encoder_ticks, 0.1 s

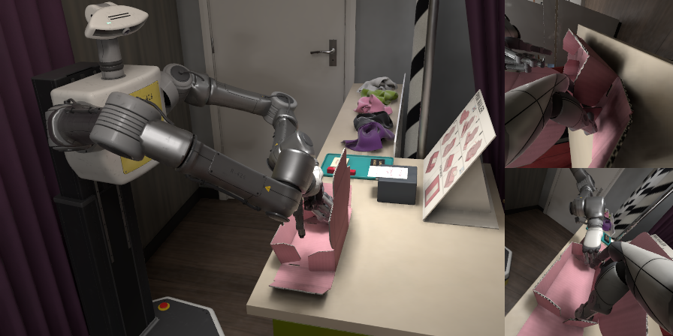R joints 99 52 -121 83 -5 45 81, 643 -89 973, 0 12 -99, -10 99 12, 60, tips 10 -1 134, 16 104 136, 7 47 80, -11 44 71. L joints 50 51 -69 115 26 -41 -6, 663 92 875, 66 7 -75, -11 99 0, 0, tips 19 -43 122, 21 -57 122, 7 -48 68, -11 -47 60. Torso joints 693. Base. Camera 996 -1055 1581, -41 81 -41, 91 42 -7
3180,2636,667,2990,1988,2557,2968,60,10,-1,134,16,104,136,7,47,80,-11,44,71,2617,2626,1268,3360,2343,1576,1980,0,19,-43,122,21,-57,122,7,-48,68,-11,-47,60,693,0,0,2048

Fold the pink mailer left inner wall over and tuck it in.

3112,2724,722,2996,2026,2609,2894,60,10,-1,134,16,104,136,7,47,81,-11,43,72,2614,2622,1263,3350,2345,1580,1976,0,21,-58,115,22,-44,115,7,-48,68,-12,-46,60,692,0,0,2048
